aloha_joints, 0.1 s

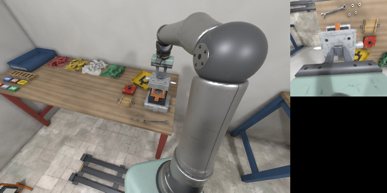R joints 17 14 15 97 -4 69 23, 516 -42 266, 0 -1 -100, 42 91 0, 28. Torso joints 470. Head -10 48. Camera 10 137 679, 65 -11 -75, -17 -99 0
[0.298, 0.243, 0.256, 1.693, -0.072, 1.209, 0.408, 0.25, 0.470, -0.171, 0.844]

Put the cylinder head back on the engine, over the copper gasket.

[0.298, 0.247, 0.255, 1.703, -0.073, 1.195, 0.409, 0.16, 0.470, -0.173, 0.844]
